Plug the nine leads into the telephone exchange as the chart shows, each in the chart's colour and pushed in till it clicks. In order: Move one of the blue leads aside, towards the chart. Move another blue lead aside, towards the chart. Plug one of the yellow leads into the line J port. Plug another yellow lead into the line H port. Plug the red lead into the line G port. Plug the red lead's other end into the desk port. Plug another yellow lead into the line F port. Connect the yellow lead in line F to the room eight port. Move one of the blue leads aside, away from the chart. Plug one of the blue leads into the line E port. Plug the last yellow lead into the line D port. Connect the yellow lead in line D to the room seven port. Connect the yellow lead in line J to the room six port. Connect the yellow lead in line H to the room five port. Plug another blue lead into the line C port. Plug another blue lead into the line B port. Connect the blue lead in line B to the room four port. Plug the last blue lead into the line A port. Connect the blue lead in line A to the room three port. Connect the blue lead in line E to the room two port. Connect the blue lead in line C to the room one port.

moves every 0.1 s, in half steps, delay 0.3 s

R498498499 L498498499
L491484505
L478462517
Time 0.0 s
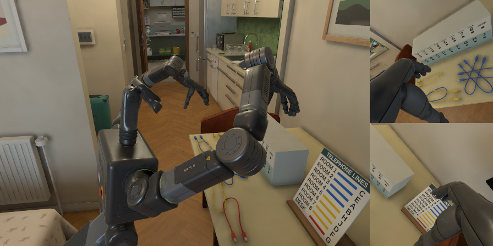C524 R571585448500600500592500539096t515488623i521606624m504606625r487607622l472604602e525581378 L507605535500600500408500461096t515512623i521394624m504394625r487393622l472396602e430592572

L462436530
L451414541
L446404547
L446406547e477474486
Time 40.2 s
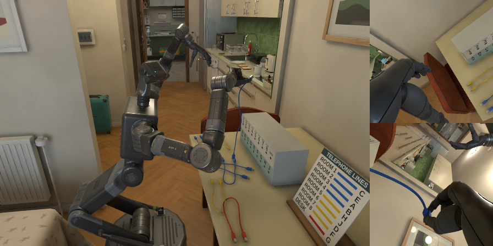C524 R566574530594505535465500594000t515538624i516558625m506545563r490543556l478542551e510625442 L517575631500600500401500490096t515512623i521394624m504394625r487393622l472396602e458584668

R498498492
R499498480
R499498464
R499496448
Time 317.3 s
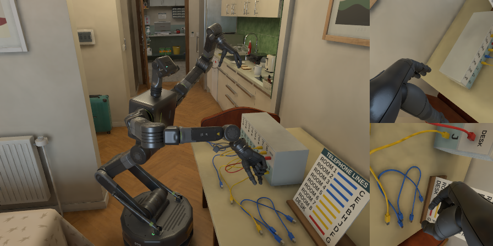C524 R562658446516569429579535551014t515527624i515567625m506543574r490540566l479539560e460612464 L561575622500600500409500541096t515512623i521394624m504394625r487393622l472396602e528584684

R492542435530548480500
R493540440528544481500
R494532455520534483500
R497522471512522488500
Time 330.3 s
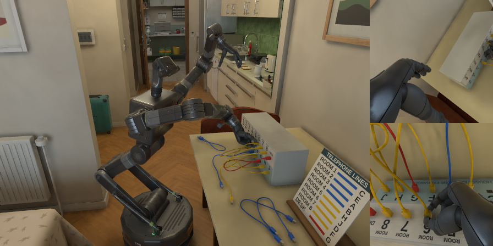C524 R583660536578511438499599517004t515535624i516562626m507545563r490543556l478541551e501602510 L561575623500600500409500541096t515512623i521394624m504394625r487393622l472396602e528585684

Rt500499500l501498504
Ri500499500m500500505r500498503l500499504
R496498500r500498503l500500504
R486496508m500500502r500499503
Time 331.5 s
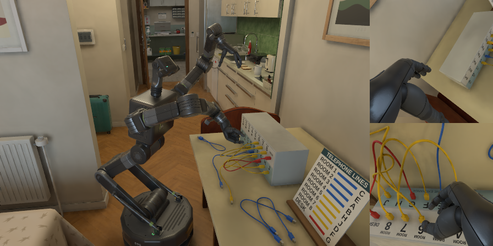C524 R565656541581511443498599516014t515527624i515567626m507543574r490540566l478539560e497596506 L561575623500600500409500541096t515512623i521394624m504394625r487393622l472396602e528584684

R442482492500492500500
R466490494500496500500
hold
R497498499
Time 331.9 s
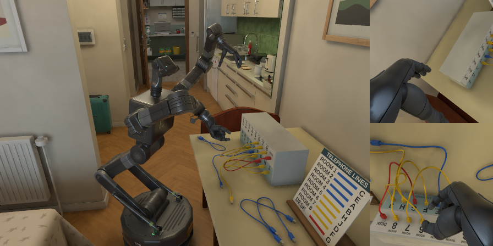C524 R547651539587511451497599516014t515527624i515567626m507543574r490540566l478539560e487589496 L561575622500600500409500541096t515512623i521394624m504394625r487393622l472396602e528584684

hold
B499500501
B495502510
B486506527
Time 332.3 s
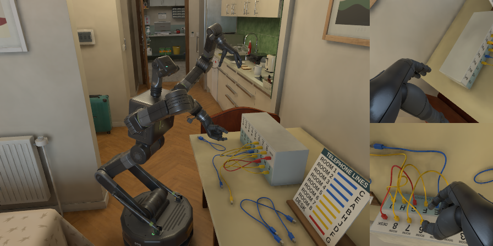C524 R545650539587511452497599516014t515527624i515567626m507543574r490540566l478539560e485588494 L561575623500600500409500541096t515512623i521394624m504394625r487393622l472396602e528585684

R495496503500500500500 B476509545
B469511557
B467511561
R499498498 B469511559
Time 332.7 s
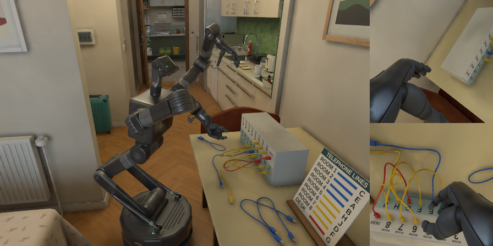C524 R545651546590512457495599517014t515527624i515567626m507543574r490540566l478539560e487588498 L557576630499600501407499536096t515512623i521394624m504394625r487393622l472396602e523584689

B475509547
B484506531
hold
hold
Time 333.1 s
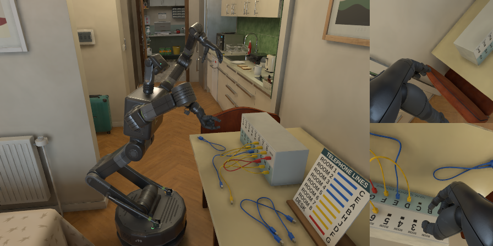C524 R540650577596511473493599515014t515527624i515567626m507543574r490540566l478539560e492588517 L536575662500600499402500519096t515512623i521394624m504394625r487393622l472396602e494585712

hold
hold
R495496503
hold
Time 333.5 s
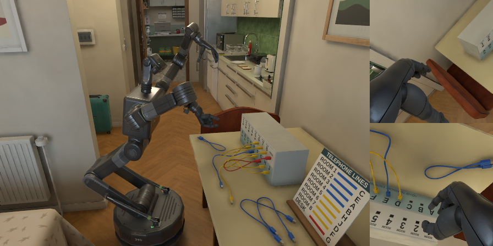C524 R539650581597511476492599515014t515527624i515567626m507543574r490540566l478539560e493588523 L533575666500600500401500516096t515512623i521394624m504394625r487393622l472396602e485584717

hold
hold
hold
hold
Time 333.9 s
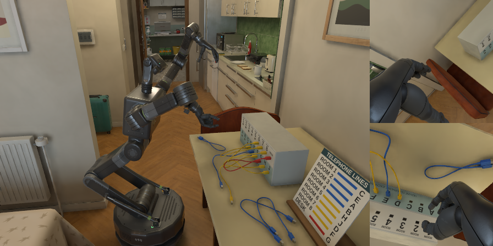C524 R539650582597511477492599515014t515527624i515567626m507543574r490540566l478539560e493588523 L533575667500600500401500516096t515512623i521394624m504394625r487393622l472396602e485585717

E498500
E479500
E449500
E420500
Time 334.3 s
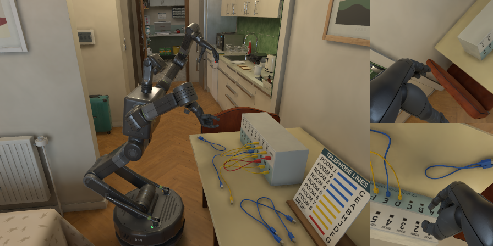C524 R539650582597511477492599515014t515527624i515567626m507543574r490540566l478539560e493588523 L533575667500600500401500516096t515512623i521394624m504394625r487393622l472396602e485584717

E406500
E414500
E442500
hold
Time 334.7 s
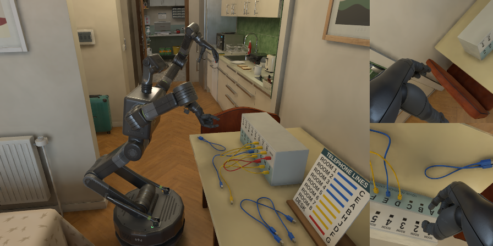C524 R539650582597511477492599515014t515527624i515567626m507543574r490540566l478539560e493588523 L533575667500600500401500516096t515512623i521394624m504394625r487393622l472396602e485585717

hold
hold
hold
hold
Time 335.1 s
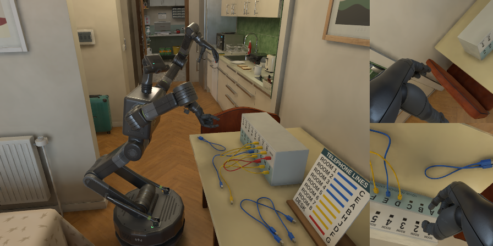C524 R539650582597511477492599515014t515527624i515567626m507543574r490540566l478539560e493588523 L533575667500600500401500516096t515512623i521394624m504394625r487393622l472396602e485584717

hold
R498500480510510499500
R501504459523520498500
R503506438534530496500
R505506425543538496500
R505502420545544497500
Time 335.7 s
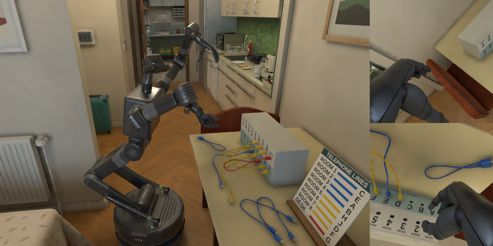C524 R539650580596512474493598518014t515527624i515567626m507543574r490540566l478539560e493589522 L533575667500600500401500516096t515512623i521394624m504394625r487393622l472396602e485584717

R506502417544544495500
R506500417541544495500e455530430
R506500414541546495500e451530434
R507498415541546495500e449532438
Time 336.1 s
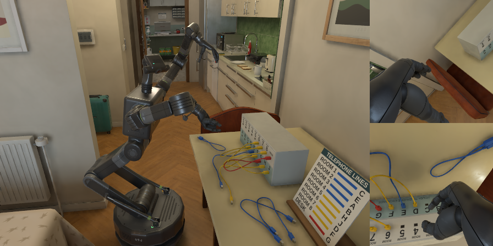C524 R541652562585522451506587549014t515527624i515567626m507543574r490540566l478539560e486597502 L533575666500600500401500516096t515512623i521394624m504394625r487393622l472396602e485585717

R506498414540548493500e446530441
R504498412539548492500e446528449
R506500411539548492500
R507500410539548492500
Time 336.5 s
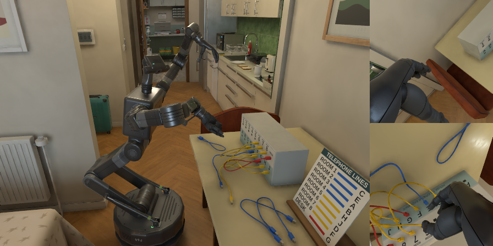C524 R541653546568535436526570566014t515527624i515567626m507543574r490540566l478539560e477602491 L533575667500600500401500516096t515512623i521394624m504394625r487393622l472396602e485585717

R506504408536550492500
R504504410533550492500
R505508407534552490500
R503512408533550489500e457522477
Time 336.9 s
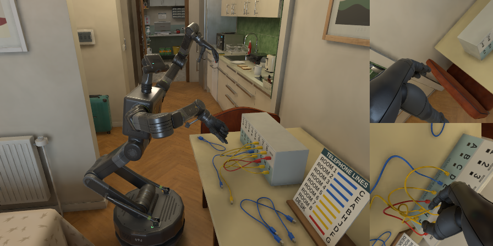C524 R542654526546552428555548569014t515527624i515567626m507543574r490540566l478539560e465609481 L533575666500600500401500516096t515512623i521394624m504394625r487393622l472396602e485584718

R503516405530552489500e460518482
R502520404530552489500
R501526402527552489500
R499532401526554487500
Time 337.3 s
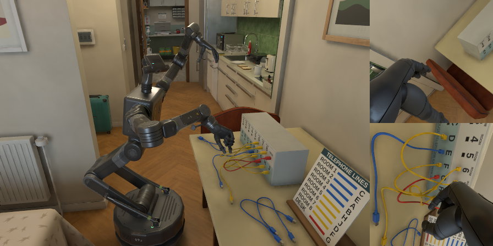C524 R543657507522569431581527552014t515527624i515567626m507543574r490540566l478539560e455615475 L533575666500600500401500516096t515512623i521394624m504394625r487393622l472396602e485585717

R499534404525554486500
R498538405522554486500
R497540411520550487500e489510497
R498532432515538489500
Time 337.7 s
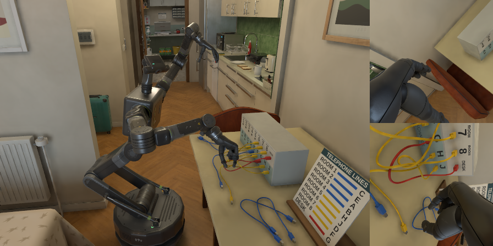C524 R542664485503582442597511520014t515527624i515567626m507543574r490540566l478539560e448620472 L533575666500600500401500516096t515512623i521394624m504394625r487393622l472396602e485585717

R497518455509526492500
R497510479
hold
R499496501499500499500
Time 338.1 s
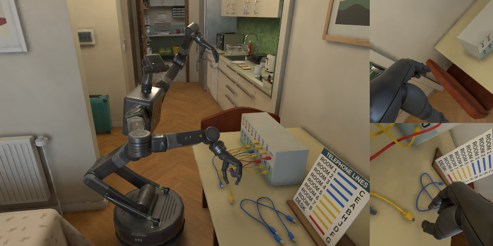C524 R542672467492590457599501485014t515527624i515567626m507543574r490540566l478539560e446623471 L533575666500600500401500516096t515512623i521394624m504394625r487393622l472396602e485584718

hold
hold
hold
hold
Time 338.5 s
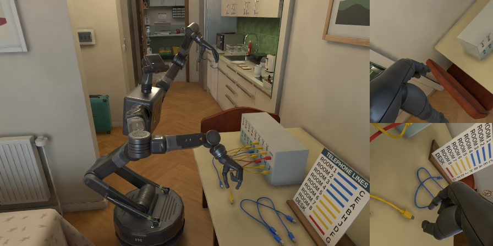C524 R542674464491591459598500480014t515527624i515567626m507543574r490540566l478539560e445624471 L533575666500600500401500516096t515512623i521394624m504394625r487393622l472396602e485584718

R498498504
R498496507
hold
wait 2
R500510503489498502500t500502500i500496499
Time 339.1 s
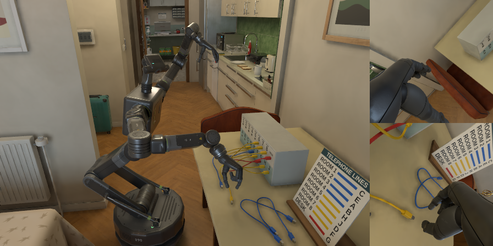C524 R542674465492591459598500480014t515527624i515567626m507543574r490540566l478539560e445624471 L533575666500600500401500516096t515512623i521394624m504394625r487393622l472396602e485584718

R498524504479496503500t501509498i501489497m500500499r500500499l501500499
R498534507470494506500t500502499i500497499m499500500r500500501l501500500
R497538506466494507500t501508498i501492498m500500499r500500499l500500499
R498542507466494507500t499497501i499504501m500500501r500500501l500500501
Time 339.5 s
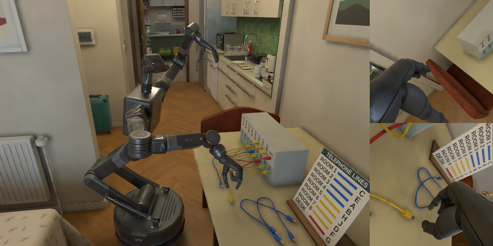C524 R542676465491588454598500481011t515528624i515565625m507543574r490540566l478539560e446624471 L533575666500600500401500516096t515512623i521394624m504394625r487393622l472396602e485584718

R497542506469494504500t500502500i500498500m500501500r500500499l500500499
R498538504476494503500t499496502i499505502m500500501r500500501l500500501
R499532501483496502500t500497501
R499524501490498501500e515504505
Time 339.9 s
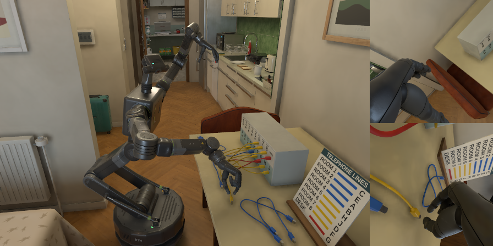C524 R542685466490572431599500486005t515532623i516561624m506543574r490540566l479539559e452627473 L533575666500600500401500516096t515512623i521394624m504394625r487393622l472396602e485584718

R499514501496500501500
R499506501i500501500
hold
hold
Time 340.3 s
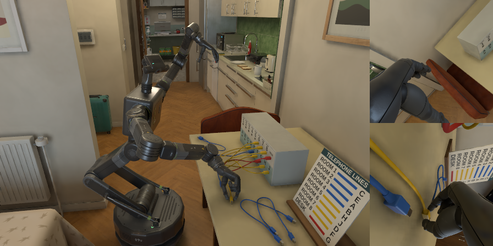C524 R542690465491566425599500488009t515530624i515563626m507543574r490540566l479539560e455629474 L533575666500600500401500516096t515512623i521394624m504394625r487393622l472396602e485584718

Rt500503500i500496500
Rt500505500i500494500
Rt500505500i501494500
Rt500505500i501494500
R499496501499500499500t500505500
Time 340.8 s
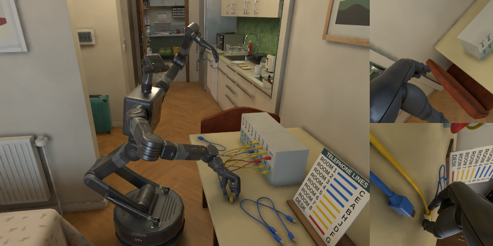C524 R542691465490566425599501488009t515530624i515563626m507543574r490540566l479539560e455629474 L533575666500600500401500516096t515512623i521394624m504394625r487393622l472396602e485584718

Rt501509497i502490496m500500499r500500499l500500499
Rt502518492i503481491m500500497r500500497l501500497
Rt503526488i505473486
Ri505475488m500500497r500500497l501500497
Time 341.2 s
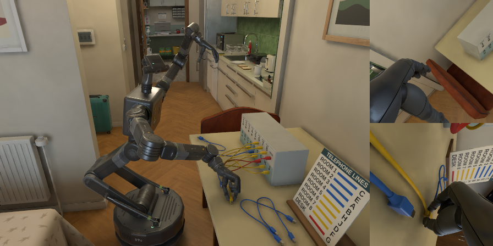C524 R542691466491566425599500488002t515534625i516558626m507543574r490540566l479539560e455629474 L533575666500600500401500516096t515512623i521394624m504394625r487393622l472396602e485584717

Rm500500497r500500497l501500497
Rm500500497r500500497
Rm500500497r500500497l500500498
Rm500500497r500500497l500500498
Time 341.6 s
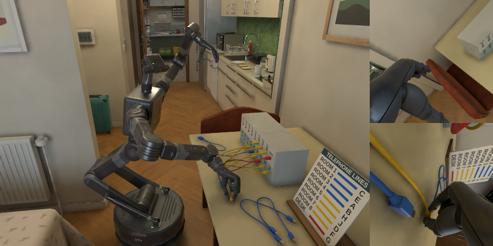C524 R542691466491566425599500488000t515535624i516556625m507543571r490540563l479539557e455629474 L533575666500600500401500516096t515512623i521394624m504394625r487393622l472396602e485584717

R499494501t503526489i505474488m500500497l500500498
R500470506t503527488i505473487m500500497r500501498l500501498
R499440511m500500497
R501408518503494506500t504527488i505473486r499501498l500501499
